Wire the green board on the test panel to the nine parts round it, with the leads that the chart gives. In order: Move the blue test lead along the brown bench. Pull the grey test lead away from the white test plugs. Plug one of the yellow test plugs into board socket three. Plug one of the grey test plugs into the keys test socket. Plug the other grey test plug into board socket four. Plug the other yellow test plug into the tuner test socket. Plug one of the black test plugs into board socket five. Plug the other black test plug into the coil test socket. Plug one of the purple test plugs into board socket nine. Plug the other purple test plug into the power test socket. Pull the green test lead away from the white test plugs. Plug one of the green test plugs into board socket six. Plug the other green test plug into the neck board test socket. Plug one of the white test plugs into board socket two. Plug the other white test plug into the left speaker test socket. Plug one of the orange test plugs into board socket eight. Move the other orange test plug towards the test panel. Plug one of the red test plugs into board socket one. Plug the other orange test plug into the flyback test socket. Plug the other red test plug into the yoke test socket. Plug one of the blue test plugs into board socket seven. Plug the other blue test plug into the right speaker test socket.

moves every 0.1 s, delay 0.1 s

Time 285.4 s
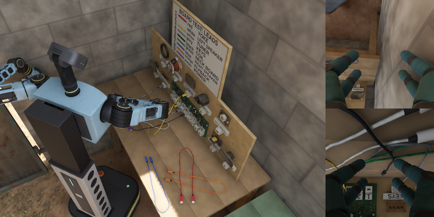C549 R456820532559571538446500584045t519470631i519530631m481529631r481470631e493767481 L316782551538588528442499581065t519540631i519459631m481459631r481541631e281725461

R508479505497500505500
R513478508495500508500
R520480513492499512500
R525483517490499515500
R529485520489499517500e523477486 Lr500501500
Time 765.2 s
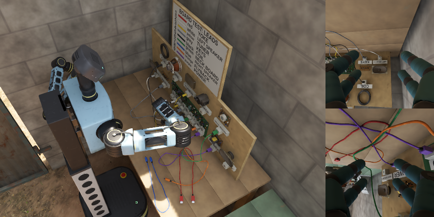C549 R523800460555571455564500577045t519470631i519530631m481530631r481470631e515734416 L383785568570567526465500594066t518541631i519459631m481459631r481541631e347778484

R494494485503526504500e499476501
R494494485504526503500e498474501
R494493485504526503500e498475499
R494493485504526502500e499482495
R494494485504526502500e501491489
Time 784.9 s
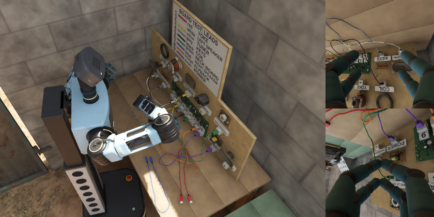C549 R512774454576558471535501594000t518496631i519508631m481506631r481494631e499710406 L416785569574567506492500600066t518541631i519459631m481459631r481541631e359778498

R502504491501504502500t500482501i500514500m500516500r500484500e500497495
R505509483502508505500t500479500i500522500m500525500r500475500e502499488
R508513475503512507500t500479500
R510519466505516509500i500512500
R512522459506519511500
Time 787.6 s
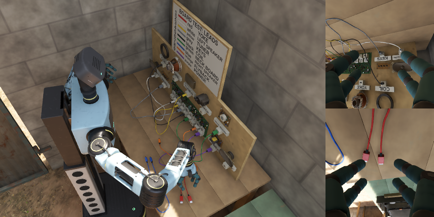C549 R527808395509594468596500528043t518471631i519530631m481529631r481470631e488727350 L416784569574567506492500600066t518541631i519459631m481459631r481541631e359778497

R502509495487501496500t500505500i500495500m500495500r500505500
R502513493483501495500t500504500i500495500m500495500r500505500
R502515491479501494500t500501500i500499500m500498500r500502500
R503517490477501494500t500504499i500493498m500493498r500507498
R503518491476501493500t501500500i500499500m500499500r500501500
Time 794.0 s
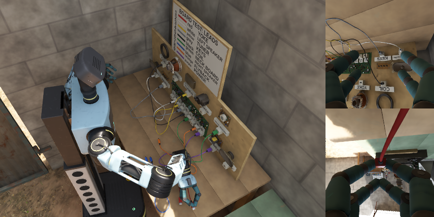C549 R531806369526557422595500531011t518488630i519515631m481504630r481495630e494729359 L416785569574567506492500600066t518541631i519459631m481459631r481541631e359778498

R497468463499495499500t500525486i500460472m500465471r500535472e460502453
R497473469499495499500e463504461
R497479476499496500500e469505470
R498486485499497500500
hold
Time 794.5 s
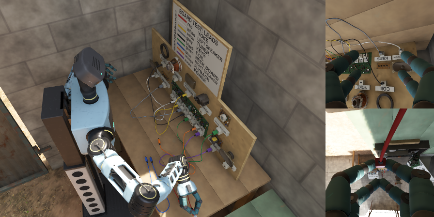C549 R530796358531557424593500537010t518488630i519514631m481504630r481495630e479729342 L416784569574567506492500600066t518541631i519459631m481459631r481541631e359778498

Rt500520490i500466479m500471479r500529480
R500499499t500514494i500474486m500478486r500522487
Rt500510496i500480490m500483490r500516491
hold
hold
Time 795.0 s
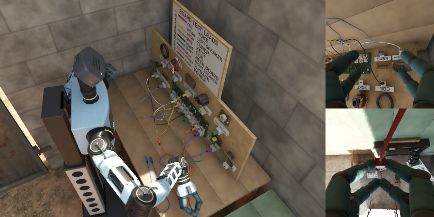C549 R530794356532556424592500539011t518488630i519515631m481505630r481494630e477729340 L416784569574567506492500600066t518541631i519459631m481459631r481541631e359778497

R495500504
R490501509500499500500
R482502519500497500500
R473503528500496500500
R464503538500495500500
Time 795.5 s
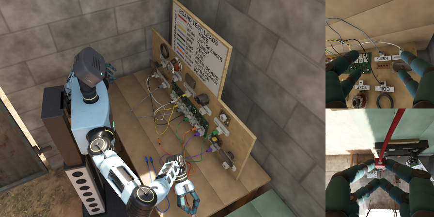C549 R527795359533556424592500540011t518487630i519515631m481505630r481494630e477729340 L416784569574567506492500600066t518541631i519459631m481459631r481541631e359778497

R458504546500494500500t500514494i500476487m500479487r500521488e522502521
R456504553500493500500t500517492i500472484m500475484r500525484e533497534
R456503556500492500500t500520490i500468481m500472480r500528481e542487550
R459500559500492500500t500522489i500465478m500469477r500531478e546481564
R462498561499491500500t500525487i500462474m500466473r500534474e545480574
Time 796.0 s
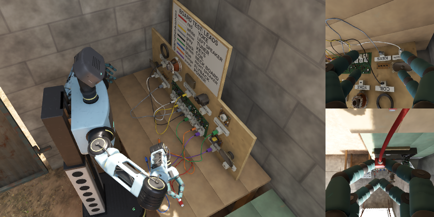C549 R512796378541556428587499549011t518487630i519514630m481504630r481495630e487729349 L416784569574567506492500600066t518541631i519459631m481459631r481541631e360777497

R464496562499491500500t500526486i500461472m500465471r500535472e539484581
R466495563499490501500e530489584
R468494563500489501500e520487587
R471494562500487501500e511482586
R476491560501484501500e499476584
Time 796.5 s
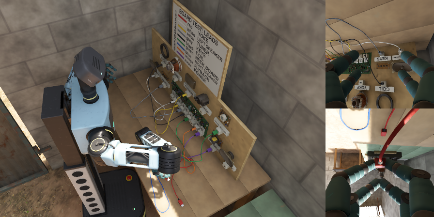C549 R499795403550555434580500560010t518488630i519514630m481504630r481495630e501723380 L416785569574567506491500600066t518541631i519459631m481459631r481541631e360778497

R482489558500482500500e491469578
R488487555500479500500e483464569
R492485553500477500500e477460559
R495484551501476501500e471457550
R497483550500475501500e469458541
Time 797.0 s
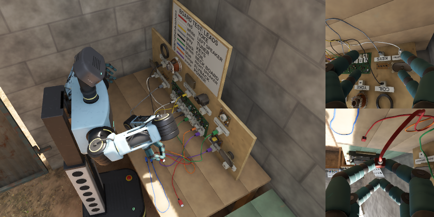C549 R494791423564555447564500577010t518488630i519514630m481504630r481495630e499712410 L416785569574567506491500600066t518541631i519459631m481459631r481541631e359778497

R500484550500475501500e472466530
R503485549500474500500
R508486549500474500500t501523487i500463475m500467474r500532475
R513487548500474500500t501524487i500462474m500466473r500533474
R517488547501474500500t500525486i500461472m500465471r500535472
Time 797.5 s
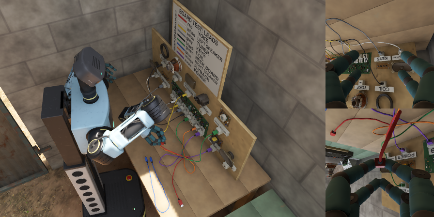C549 R495784446579555473532501595010t519488630i519514630m481504630r481495630e489700421 L416785569574567506491500600066t518541631i519459631m481459631r481541631e359778498

R519488546501474500500e500492491
R519489543501476500500
R518490537501479500500
R515493528500483500500
R511495520500488500500
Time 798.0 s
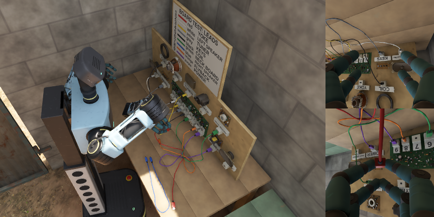C549 R502780464583556499501501600010t518488630i519514630m481504630r481495630e488696420 L416785569574567506492500600066t518541631i519459631m481459631r481541631e359778497

R506497511
R503498505501496500500
R501499501t500520490i500467479m500471479r500529480
Rt500514494i499474486m500478486r500522487
Rt500510496i499480490m500483490r500516491
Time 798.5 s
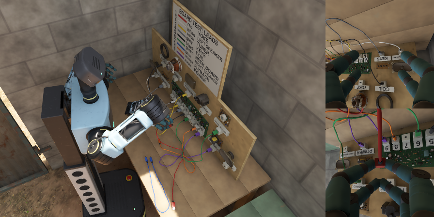C549 R504779468583556506492500600011t518488630i519514630m481505630r481495630e488695418 L416785569574567506492500600066t518541631i519459631m481459631r481541631e359778497

hold
Rt501511496
hold
R500500498
hold
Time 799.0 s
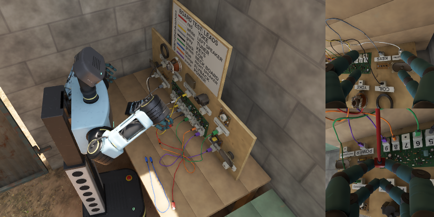C549 R505779468583556507492500600012t519486631i519514630m481505630r481494630e488695418 L416785569574567506492500600066t518541631i519459631m481459631r481541631e359778498

hold
R500500498
B499500503
B498499512
Rt499513495i500481491 B496497526
B493495539
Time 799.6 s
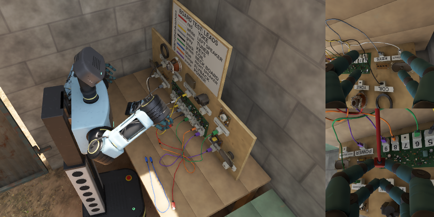C549 R504780469583556508490500600012t519486631i519514630m481505630r481494630e488695418 L414785569574567507490500600066t518541631i519459631m481459631r481541631e358778497

B490493551
B489492561
B488491570
B487490575
B486490577
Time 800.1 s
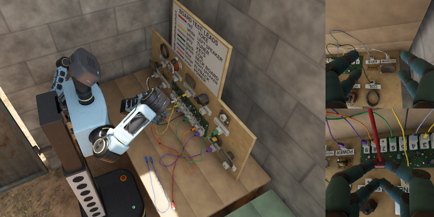C549 R496779481580556521474500597011t518486631i519514630m481505630r481494630e489695430 L391785565572567519474500597066t518541631i519459631m481459631r481541631e346778482

B486490577
B487490575
B488491570
B489492563
B490493553
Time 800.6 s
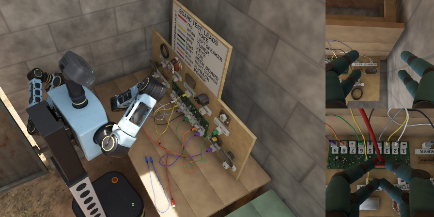C549 R476779499570556544446500584011t518486631i519514630m481505630r481494630e485695447 L350785548563567540446500584066t518541631i519459631m481459631r481541631e334778458

B492495541
B495497527
B498498514
hold
R502500500
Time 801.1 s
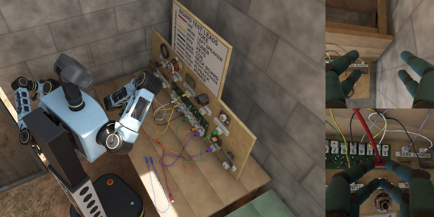C549 R466779505564556553436500577011t518486631i519514630m481505630r481494630e482695455 L335785536557567548435500576066t518541631i519459631m481459631r481541631e330778445

hold
hold
hold
Re505504500
Re518518501
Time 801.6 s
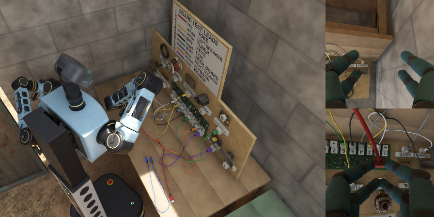C549 R466779505564556553436500577011t518486631i519514630m481505630r481494630e482695454 L335785537557567548435500576066t518541631i519459631m481459631r481541631e330778445

Re530534501
Re538547500
Rt501515493i499478489m500480488r500520488e538555498
Rt501518492i499474487m500476485r500523486e534559496
Rt500521490i499471483m500473481r500527482e529560494
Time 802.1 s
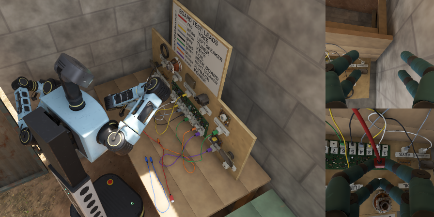C549 R466779505563556553436500576011t518486631i519514630m481505630r481494630e492707454 L335785537557567548436500576066t518541631i519459631m481459631r481541631e330778445

Rt500523488i499466479m500469477r500531478e519547495
Rt500526485i499463475m500466473r500534473
Rt500527484i500462473m500465471r500535471
Rt500524487i500465477m500468475r500532476
Rt500518492i499472485m500475484r500525484
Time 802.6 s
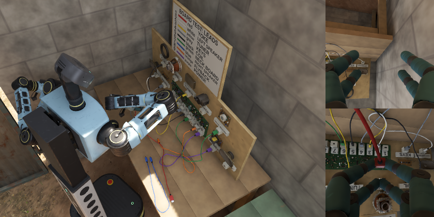C549 R466779505563556553436500577010t519488630i519514630m481504630r481495630e500723453 L335785537557567548435500576066t518541631i519459631m481459631r481541631e330778445

Rt500512495i499481491m500483490r500517491
Rr500516491
Rt500512495
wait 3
R502502503
R504506508500501500500e496495503
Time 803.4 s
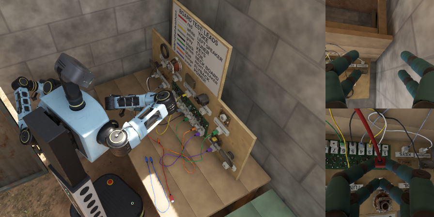C549 R466779505564556553436500577011t519487630i519514630m481505630r481494630e500724453 L335785537557567548435500576066t518541631i519459631m481459631r481541631e330778445

R508512517500503500500e493493506
R512517527500505500500e490498509
R517523537500506500500t500515493i500477488m500479487r500521487e487507512
R521529545500507501500t500518492i500473485m500475484r500524484
R525533548500508501500t500520490i500469482m500472481r500528481
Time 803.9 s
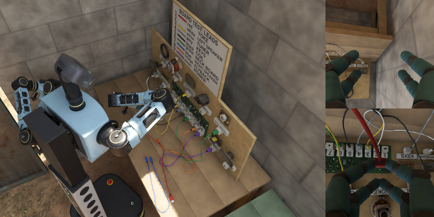C549 R470785514567556549440501580011t519487630i519514630m481505630r481495630e497723455 L335785537557567548435500576066t518541631i519459631m481459631r481541631e330778445

R528535548501508501500t500523488i500466479m500469477r500531478
R531536545501508500500t500525486i500463475m500466473r500533474
R534537542501507500500t500526485i500462473m500465471r500535472
R536536537501506500500
R536534533501505501500
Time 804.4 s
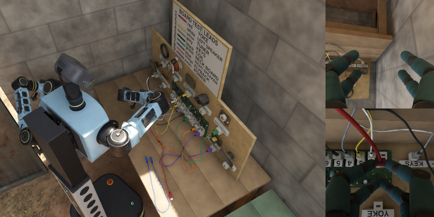C549 R481798531572556542449501586010t519488630i519514630m481504630r481495630e491733461 L335785537557567548435500576066t518541631i519459631m481459631r481541631e330778445

R536531528
R533528525
R529524520500500500500
R525520516
R519515511
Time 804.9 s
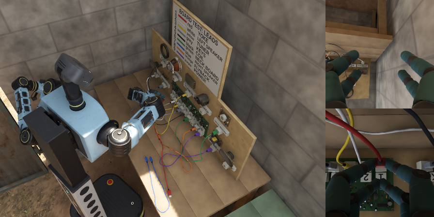C549 R495811544574556538454500589010t519488630i519514630m481504630r481495630e486743463 L335785537557567548435500576066t518541631i519459631m481459631r481541631e330778445

R513510507
R507506503
Rt500523488i500464476m500467475r500532476
Rt500518491i500471483m500474482r500525483
Rt500512495i500479490m500482489r500517490
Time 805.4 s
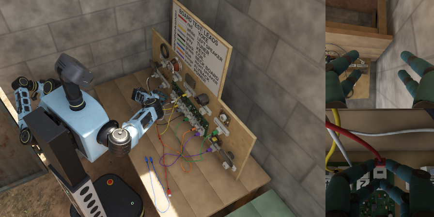C549 R499814546573556538453501588010t519488630i519514630m481504630r481495630e484746463 L335785537557567548435500576066t518541631i519459631m481459631r481541631e330778445

Rt500511496i500481491m500483491r500516491
hold
hold
R500499499
hold
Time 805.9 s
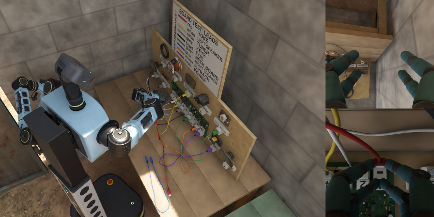C549 R499815546573556539453500588012t519487631i519514630m481505630r481494630e484746463 L335785537557567548435500576066t518541631i519459631m481459631r481541631e330778445

R499499500
hold
hold
R500499499
hold
hold
